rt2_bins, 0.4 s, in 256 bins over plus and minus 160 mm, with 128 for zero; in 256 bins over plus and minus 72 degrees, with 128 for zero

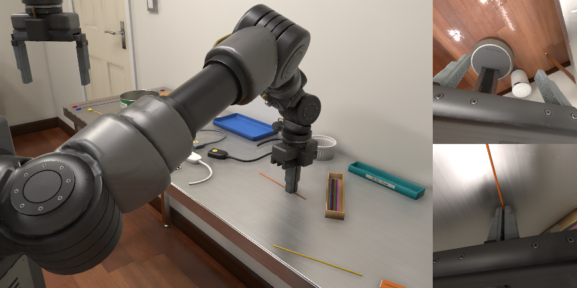R 592 -549 12, -1 1 -100, 67 -75 -1, 2. L 454 -59 308, 0 0 -100, 0 -100 0, 110. Camera -246 -456 484, 91 10 -40, 11 -99 0

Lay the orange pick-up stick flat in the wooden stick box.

0 128 128 133 128 128 128 255 128 128 128 128 128 128 0
